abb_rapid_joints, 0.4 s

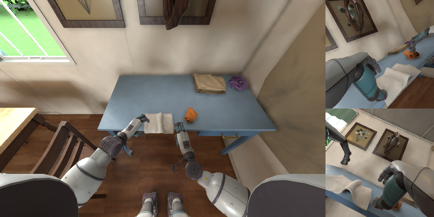R joints -9 40 -45 122 -83 -45 107, 429 -92 873, 78 19 -60, 60 2 80, 59, tips 21 18 153, 30 97 155, 5 98 155. L joints -14 34 -15 128 21 -26 12, 456 125 882, 42 -34 -84, -79 32 -53, 64, tips 22 -16 153, 30 -100 155, 6 -101 155. Torso joints 570. Base. Head 0 52. Camera 100 0 1542, 62 0 -79, 0 -100 0
T_ROB_R: MoveAbsJ [-8.7,40.1,-44.8,122.2,-83.0,-44.9,106.6], vmax, fine, tool0;
T_ROB_R: g_MoveTo 59.5;
T_ROB_R: Set_thumb [21.0,17.7,153.2];
T_ROB_R: Set_index [29.9,97.5,154.6];
T_ROB_R: Set_middle [5.5,97.7,154.9];
T_ROB_L: MoveAbsJ [-13.9,34.4,-15.4,127.8,21.3,-26.5,11.9], vmax, fine, tool0;
T_ROB_L: g_MoveTo 63.9;
T_ROB_L: Set_thumb [21.5,-16.3,153.4];
T_ROB_L: Set_index [29.9,-99.9,154.7];
T_ROB_L: Set_middle [5.8,-101.4,154.6];
Set_torso [569.6];
Set_base [0.0,0.0,0.0];
Set_head [0.1,52.1];

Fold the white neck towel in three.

T_ROB_R: MoveAbsJ [-7.9,37.0,-47.2,117.0,-91.8,-46.3,113.3], vmax, fine, tool0;
T_ROB_R: g_MoveTo 59.2;
T_ROB_R: Set_thumb [21.1,17.5,153.2];
T_ROB_R: Set_index [29.8,97.2,154.6];
T_ROB_R: Set_middle [5.5,97.8,154.8];
T_ROB_L: MoveAbsJ [-23.9,19.5,-9.9,124.0,10.1,-9.3,8.9], vmax, fine, tool0;
T_ROB_L: g_MoveTo 60.2;
T_ROB_L: Set_thumb [21.4,-17.2,153.4];
T_ROB_L: Set_index [29.9,-98.1,154.7];
T_ROB_L: Set_middle [5.8,-100.0,154.6];
Set_head [0.2,52.1];
